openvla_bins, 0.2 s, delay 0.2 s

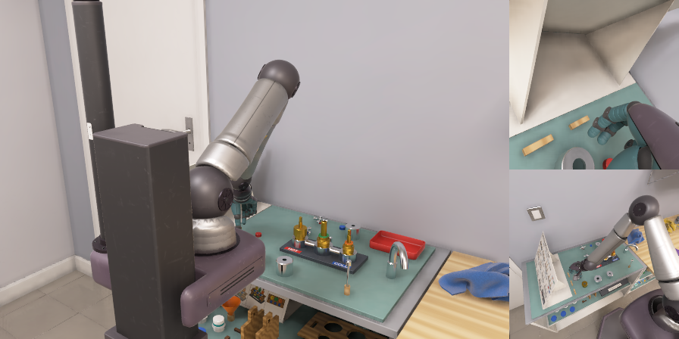R -48 182 1541, 1 95 31, 10 -31 95, 60, tips 15 9 124, 24 84 125, 6 84 126, -10 40 66, -21 39 59. Base. Camera 724, -1 -95 -32

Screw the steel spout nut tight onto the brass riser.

128 134 130 128 128 128 117 128 130 128 128 125 128 128 124 128 128 128 128 128 128 128 128 128 128
